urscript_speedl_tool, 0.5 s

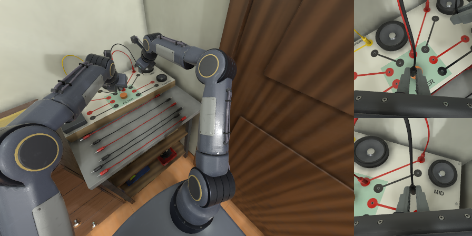R -192 426 688, -45 79 41, 50 -16 85, 11. L -278 426 539, -15 81 57, 99 13 8, 11. Base. Camera 545, 0 77 63, 100 0 0

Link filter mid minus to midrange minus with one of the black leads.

speedl(in_tool([0.050, 0.039, 0.100, -0.05, 0.38, 0.48]), a=5) # right
rq_move(255) # right
speedl(in_tool([0.084, 0.054, 0.108, 0.04, 0.42, -0.35]), a=5) # left
rq_move(255) # left
set_base([0.000, 0.000, 0.000])
